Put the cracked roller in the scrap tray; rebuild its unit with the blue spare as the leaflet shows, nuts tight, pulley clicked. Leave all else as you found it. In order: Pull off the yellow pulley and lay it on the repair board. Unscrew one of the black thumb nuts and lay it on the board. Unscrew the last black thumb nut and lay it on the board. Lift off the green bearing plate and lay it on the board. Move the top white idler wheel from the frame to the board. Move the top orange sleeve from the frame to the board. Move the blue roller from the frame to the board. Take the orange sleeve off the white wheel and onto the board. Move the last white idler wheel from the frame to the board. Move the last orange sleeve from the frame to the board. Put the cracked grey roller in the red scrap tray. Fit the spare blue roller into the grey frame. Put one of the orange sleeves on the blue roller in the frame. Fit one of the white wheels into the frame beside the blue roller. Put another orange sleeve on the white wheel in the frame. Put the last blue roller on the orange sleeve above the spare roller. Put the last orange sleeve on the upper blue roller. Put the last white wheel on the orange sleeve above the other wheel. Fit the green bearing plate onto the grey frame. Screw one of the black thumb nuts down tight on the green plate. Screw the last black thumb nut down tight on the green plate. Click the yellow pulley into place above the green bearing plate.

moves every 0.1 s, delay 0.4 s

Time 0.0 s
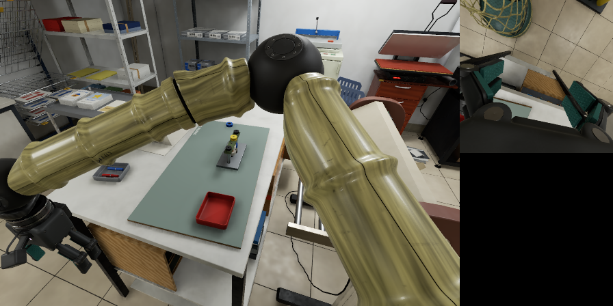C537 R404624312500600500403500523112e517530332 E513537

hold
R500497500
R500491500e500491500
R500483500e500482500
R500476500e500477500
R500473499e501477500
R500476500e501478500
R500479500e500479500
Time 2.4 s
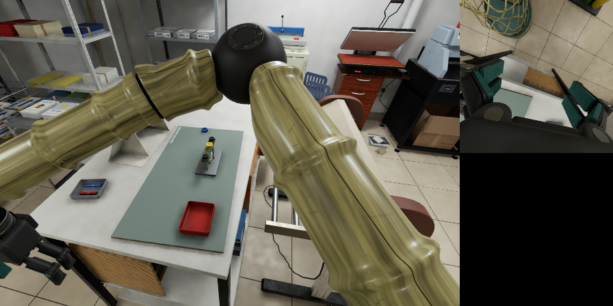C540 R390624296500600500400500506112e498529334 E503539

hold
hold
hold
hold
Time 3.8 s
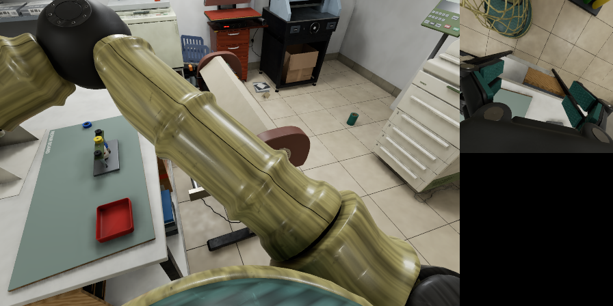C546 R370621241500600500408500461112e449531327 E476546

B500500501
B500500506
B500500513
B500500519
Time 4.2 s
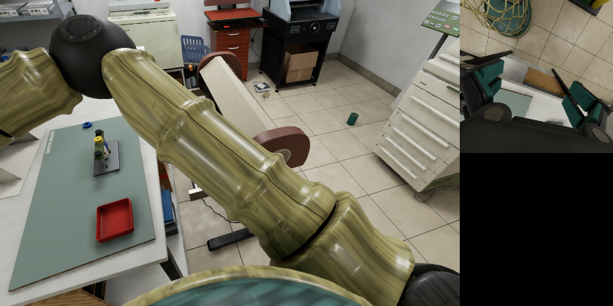C546 R370621241500600500408500461112e448537330 E476546

B500500525
R500499499 B500500532
B500500538
R500500499 B500500544
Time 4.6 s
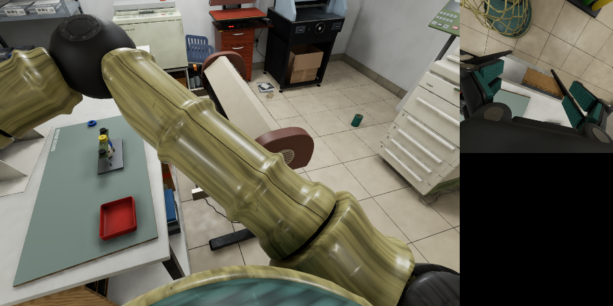C546 R370621241500600500408500461112e449537330 E476546

B500500549
B500500554
B500500559
R500500499 B500500564
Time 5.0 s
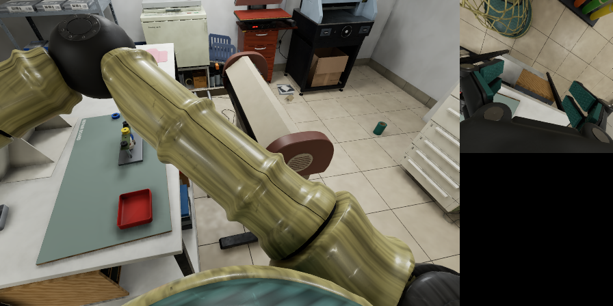C546 R370621241500600500408500461112e450536330 E476546

B500500569
B500500572
B500500575
B500500578
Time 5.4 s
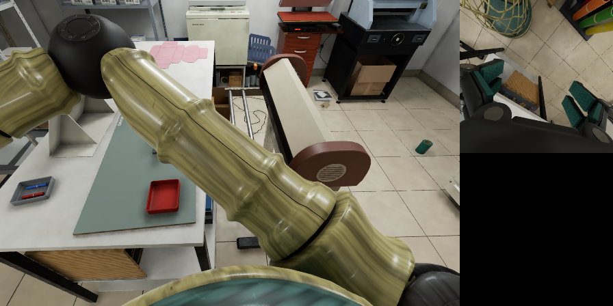C546 R370621241500600500408500461112e451536330 E476546

B500500580
B500500582
B500500583
B500500584
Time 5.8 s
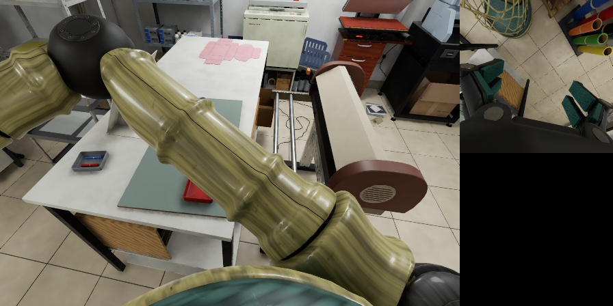C546 R370621241500600500408500461112e451536330 E476546

R500499499 B500500584
B500500584
B500500584
B500500583
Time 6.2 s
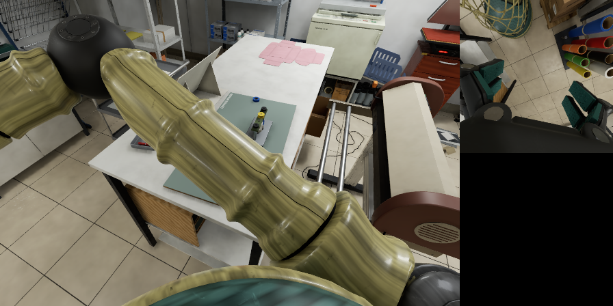C546 R370621241500600500408500461112e451536331 E476546

B500500580
B500500578
R501500500 B500500575
B500500572
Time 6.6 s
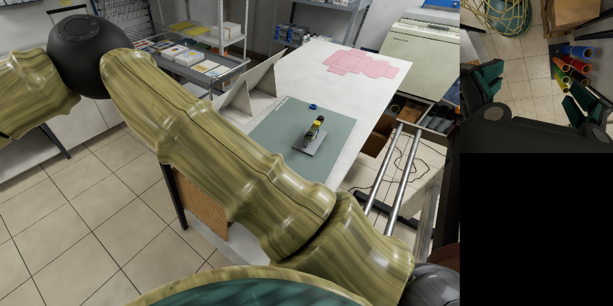C546 R370621241500600500408500461112e451536330 E476546

B500500568
B500500564
B500500560
B500500555
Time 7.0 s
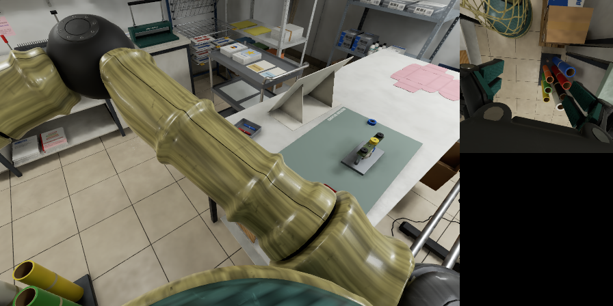C546 R370621241500600500408500461112e451536330 E476546

R500500501 B500500550
B500500544
B500500538
B500500533
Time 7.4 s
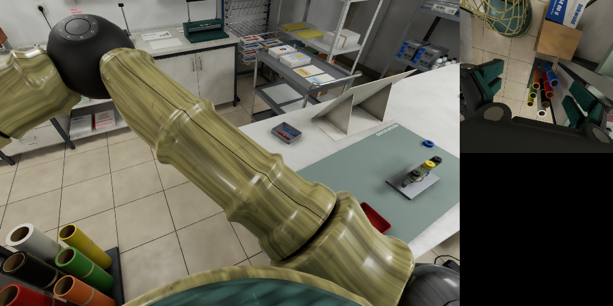C546 R370621241500600500408500461112e450536330 E476546

B500500527
B500500520
R501500501 B500500513
B500500506
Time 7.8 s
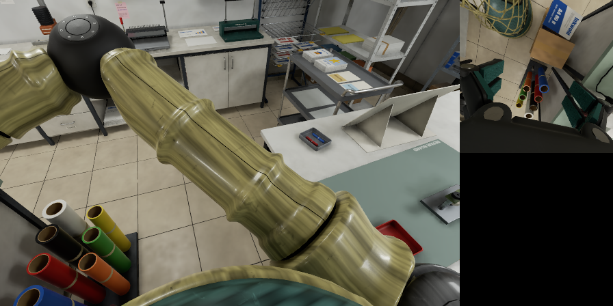C546 R370621241500600500408500461112e449536330 E476546

R501499501
hold
hold
hold
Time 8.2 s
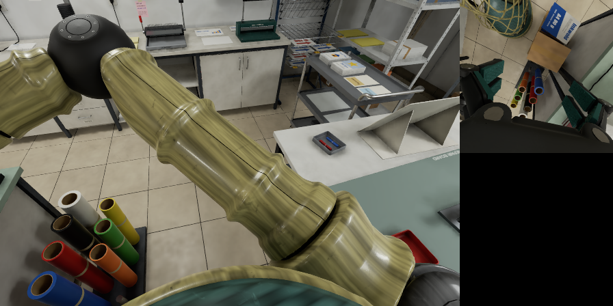C546 R370621241500600500408500461112e448536329 E476546

B501500500
B504500499
B508500498
B511500497
B515500496
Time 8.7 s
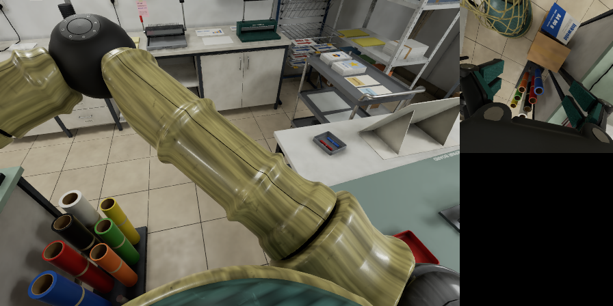C546 R370621241500600500408500461112e448536329 E476546

B520500495
B524500494
B527500493
B530500492
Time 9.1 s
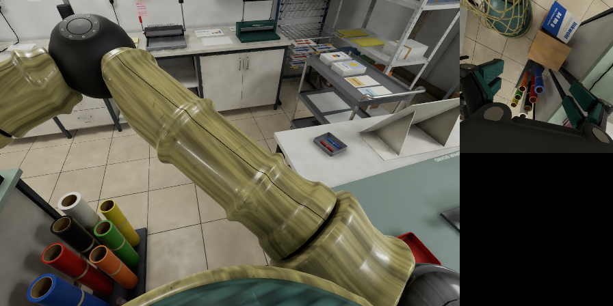C546 R370621241500600500408500461112e448536329 E476546

B534500491
B538500491
B541500490
B544499488
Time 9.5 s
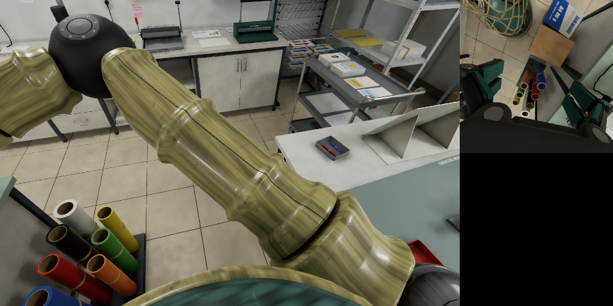C546 R370621241500600500408500461112e448536329 E476546

B547499487
B550499489
B553499489
B556499488
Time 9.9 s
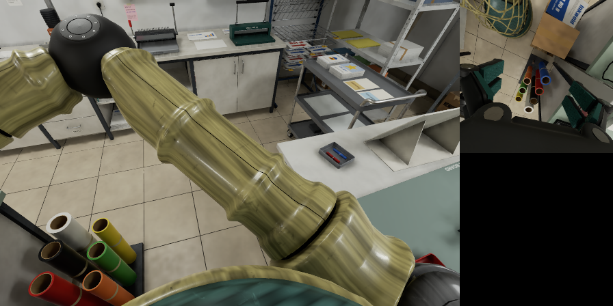C546 R370621241500600500408500461112e448536329 E476546

B559499486
B561499486
B562499486
B564499484
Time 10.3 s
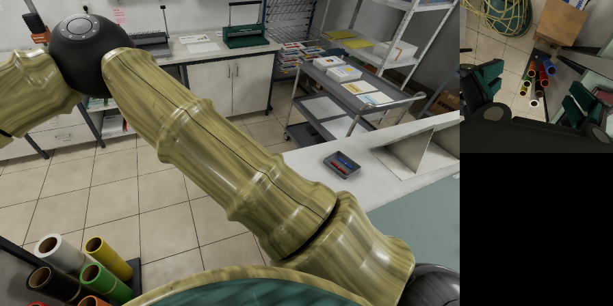C546 R370621241500600500408500461112e448536330 E476546

B566499484
B568499484
B569499483
B570499483
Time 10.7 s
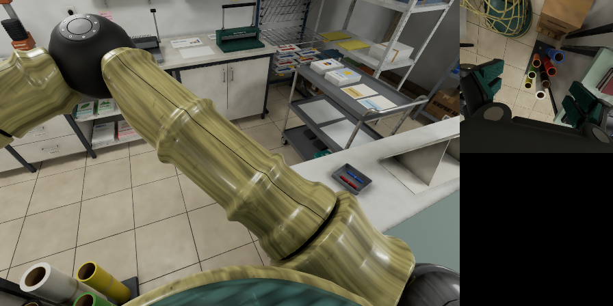C546 R370621241500600500408500461112e448536329 E476546

B571499483
B572499482
B573499482
B573499482
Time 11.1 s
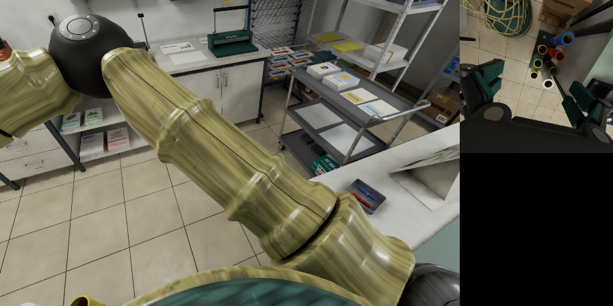C546 R370621241500600500408500461112e448536329 E476546

B573499482
B572499482
B572499482
B572499482
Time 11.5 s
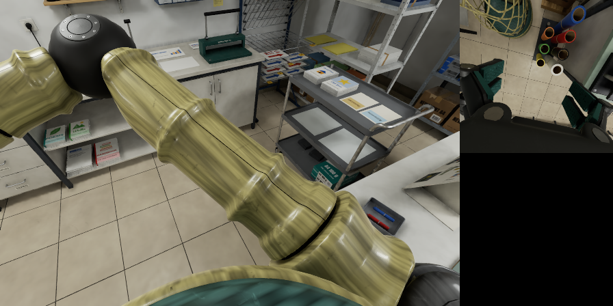C546 R370621241500600500408500461112e448536329 E476546

B571499483
B570499483
B569499483
B567499483
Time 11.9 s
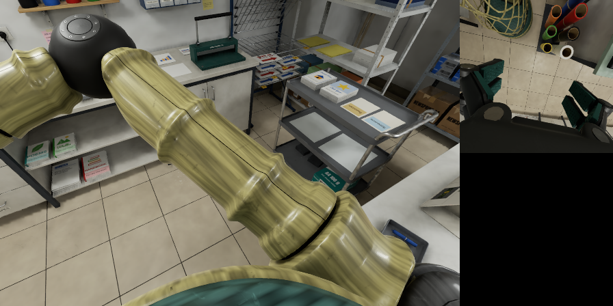C546 R370621241500600500408500461112e448536330 E476546

B565499484
B564499484
B562499485
B560499486
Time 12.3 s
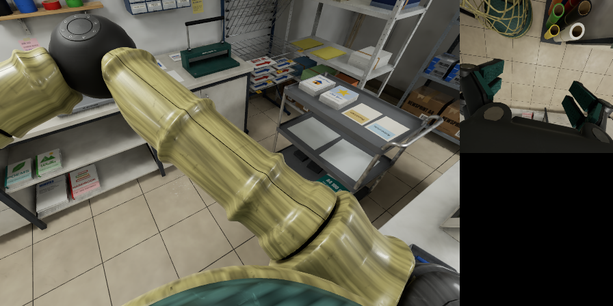C546 R370621241500600500408500461112e448536329 E476546

B558499486
B555499487
B552499488
B549499489
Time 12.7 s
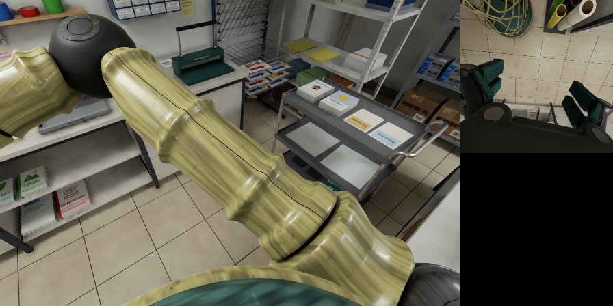C546 R370621241500600500408500461112e448536329 E476546

B546499489
B543499490
B540499491
B537499492
